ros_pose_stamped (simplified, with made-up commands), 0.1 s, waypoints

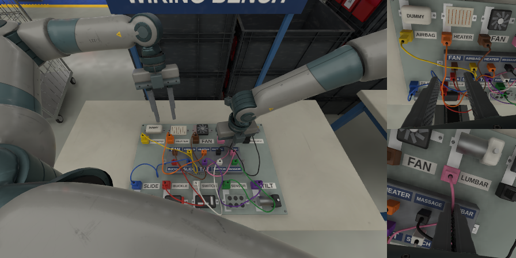R 440 -22 53, 0 0 -100, 46 -89 0, 3. L 407 224 203, -30 -17 -94, 51 -86 0, 45. Base. Head 19 57. Camera 122 24 644, 51 17 -84, 32 -95 0
right_pose: {position: {x: 0.4397, y: -0.0224, z: 0.0528}, orientation: {x: 0.971, y: 0.238, z: 0.000, w: 0.001}}
right_gripper: {position: 0.0029}
left_pose: {position: {x: 0.4073, y: 0.2235, z: 0.2031}, orientation: {x: 0.949, y: 0.262, z: -0.169, w: 0.046}}
left_gripper: {position: 0.0448}
base: {forward: 0.0000, left: 0.0000, turn_left: 0.000}
head: {pan: 0.324, tilt: 0.999}

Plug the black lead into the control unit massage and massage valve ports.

right_pose: {position: {x: 0.4402, y: -0.0219, z: 0.0523}, orientation: {x: 0.971, y: 0.238, z: 0.000, w: 0.001}}
right_gripper: {position: 0.0179}
left_pose: {position: {x: 0.4073, y: 0.2236, z: 0.2032}, orientation: {x: 0.949, y: 0.259, z: -0.174, w: 0.047}}
base: {forward: -0.0006, left: 0.0003, turn_left: 0.000}
head: {pan: 0.318, tilt: 0.999}
